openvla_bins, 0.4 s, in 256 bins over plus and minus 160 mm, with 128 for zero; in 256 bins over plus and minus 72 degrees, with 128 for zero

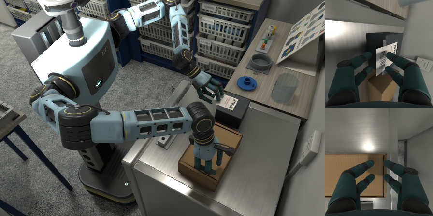R 158 186 780, 27 72 63, -55 66 -52, 19, tips 19 -18 131, 19 18 131, -19 18 131, -19 -18 131. L 232 -48 1043, 68 70 22, 53 -25 -81, 29, tips 18 23 131, 19 -23 131, -19 -23 131, -19 23 131. Base. Camera 855, -5 -64 -76

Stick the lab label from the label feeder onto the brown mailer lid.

128 128 128 128 128 128 44 128 128 128 128 128 128 128 128 128 128 128 128 128 128 128 128 128 128 44 128 124 128 128 132 128 128 132 128 128 124 128 128 128 128
